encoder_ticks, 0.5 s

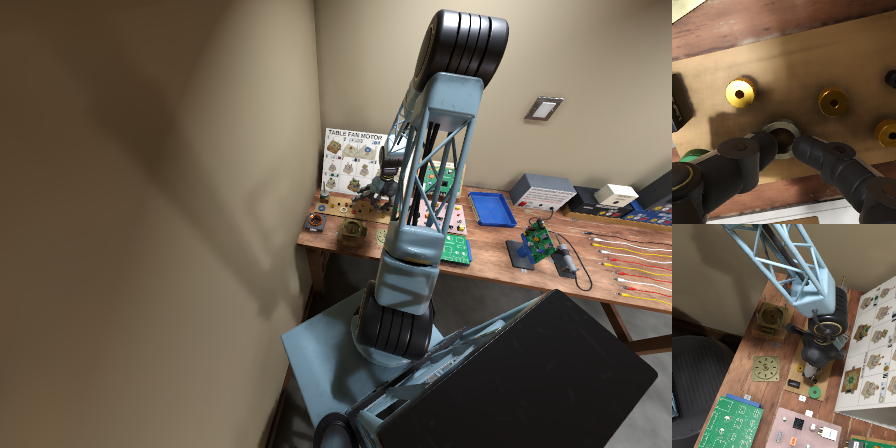R joints 45 38 8 115 -11 28 -62, 528 -364 38, 0 0 -100, 83 56 0, 10, tips 0 -17 176, 30 125 157, 0 16 178, -30 125 157. Torso joints 472. Base. Camera 5 167 836, 53 -29 -80, -49 -87 0
2555,2479,2143,3352,1922,2369,1341,10,0,-17,176,30,125,157,0,16,178,-30,125,157,472,0,0,2048

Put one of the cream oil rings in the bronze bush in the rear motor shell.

2563,2446,2152,3355,1929,2399,1335,0,0,-13,174,30,115,165,0,8,175,-30,115,165,473,0,0,2048
